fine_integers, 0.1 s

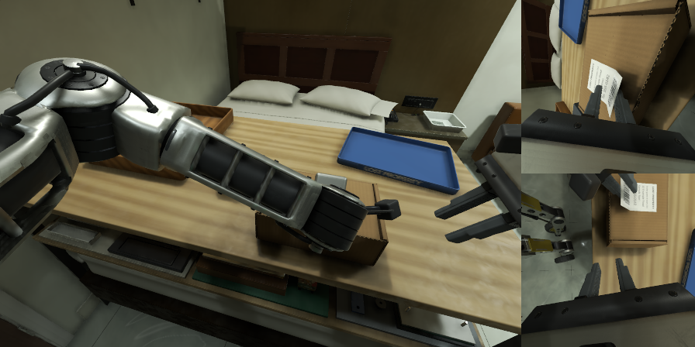R 348 -280 1021, 21 36 -91, 98 -4 21, 28. L 447 -115 951, 72 -19 -67, -65 16 -74, 23. Base. Head 2 39. Camera 126 2 1289, 78 2 -62, 3 -100 0
34793,-27953,102066,-20935,-20994,-6348,2801,44686,-11453,95145,-15270,19677,-8853,2263,0,0,0,263,6734

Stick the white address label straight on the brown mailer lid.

34789,-27951,102067,-20935,-20993,-6349,2801,44945,-11460,95430,-15287,19675,-8828,2568,-1,-2,2,284,6732
